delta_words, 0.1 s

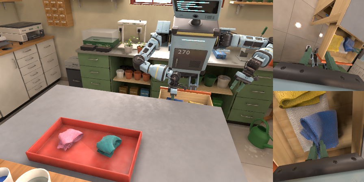R 299 730 1114, 0 100 -3, -22 -3 -97, 10. L 738 592 1073, -37 93 -5, -93 -36 5, 46. Base. Camera 1476, 1 50 86, 100 -2 0

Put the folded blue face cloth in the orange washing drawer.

R right 3 down 10 away 10 tipnear 1 close 9 L right 0 B500500500
